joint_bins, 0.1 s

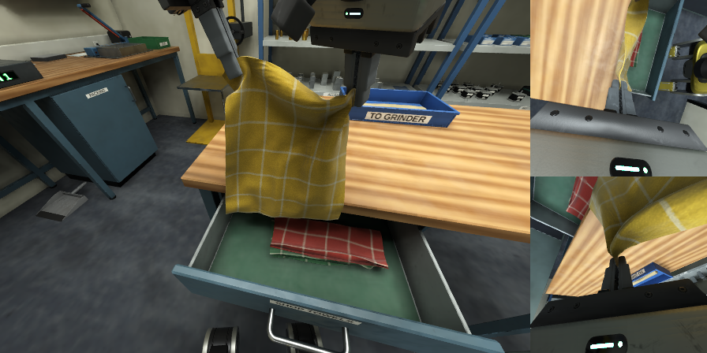R joints 148 27 -113 106 -62 99 118, 382 -150 1029, 26 -34 -91, 80 61 0, 3. L joints 123 24 -88 78 132 -94 -42, 416 26 1058, -8 -36 -93, -97 26 -1, 2. Torso joints 238. Base. Head -3 43. Camera 122 -4 1116, 73 -4 -68, -5 -100 0

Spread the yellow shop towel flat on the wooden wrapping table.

127 124 121 122 124 123 123 0 129 125 121 121 126 131 121 8 127 128 128 128 128 128
